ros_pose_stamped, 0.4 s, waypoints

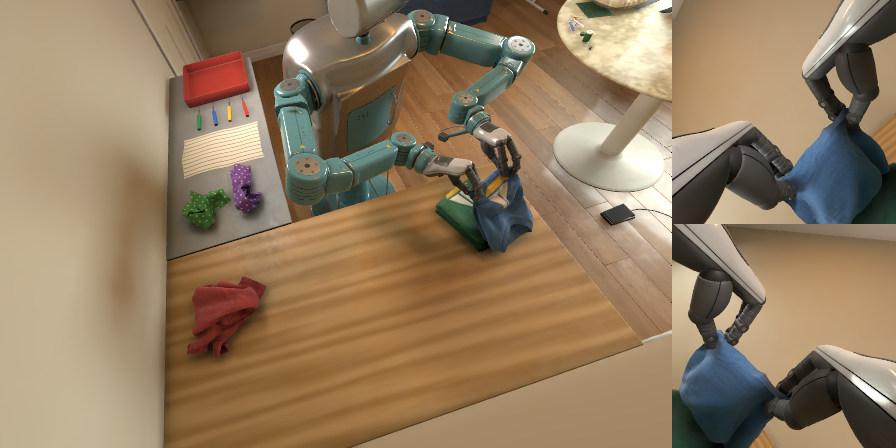R 626 -51 151, 74 14 -66, 64 18 75, 0, tips 21 35 125, 22 52 126, 3 49 126. L 627 63 151, 74 -13 -66, -63 18 -75, 2, tips 9 -34 124, 21 -48 125, 2 -54 128. Base. Camera 858 -570 818, -49 25 -83, 60 79 -12
right_pose: {position: {x: 0.6260, y: -0.0509, z: 0.1510}, orientation: {x: 0.561, y: 0.717, z: 0.311, w: 0.272}}
right_gripper: {position: 0.0001}
right_thumb: {thumb_x: 0.0206, thumb_y: 0.0352, thumb_z: 0.1246}
right_index: {index_x: 0.0217, index_y: 0.0521, index_z: 0.1262}
right_middle: {middle_x: 0.0029, middle_y: 0.0485, middle_z: 0.1261}
left_pose: {position: {x: 0.6271, y: 0.0627, z: 0.1513}, orientation: {x: -0.563, y: 0.715, z: -0.309, w: 0.277}}
left_gripper: {position: 0.0016}
left_thumb: {thumb_x: 0.0086, thumb_y: -0.0341, thumb_z: 0.1239}
left_index: {index_x: 0.0213, index_y: -0.0477, index_z: 0.1248}
left_middle: {middle_x: 0.0023, middle_y: -0.0536, middle_z: 0.1282}
base: {forward: 0.0000, left: 0.0000, turn_left: 0.000}

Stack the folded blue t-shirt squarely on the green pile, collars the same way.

right_pose: {position: {x: 0.5743, y: -0.0515, z: 0.1016}, orientation: {x: 0.562, y: 0.717, z: 0.311, w: 0.272}}
right_gripper: {position: 0.0000}
right_thumb: {thumb_x: 0.0204, thumb_y: 0.0753, thumb_z: 0.1031}
right_index: {index_x: 0.0174, index_y: 0.0218, index_z: 0.1098}
right_middle: {middle_x: 0.0058, middle_y: 0.0340, middle_z: 0.1170}
left_pose: {position: {x: 0.5758, y: 0.0623, z: 0.1026}, orientation: {x: -0.563, y: 0.715, z: -0.309, w: 0.277}}
left_gripper: {position: 0.0000}
left_thumb: {thumb_x: 0.0198, thumb_y: -0.0760, thumb_z: 0.1029}
left_index: {index_x: 0.0174, index_y: -0.0214, index_z: 0.1094}
left_middle: {middle_x: 0.0060, middle_y: -0.0338, middle_z: 0.1162}
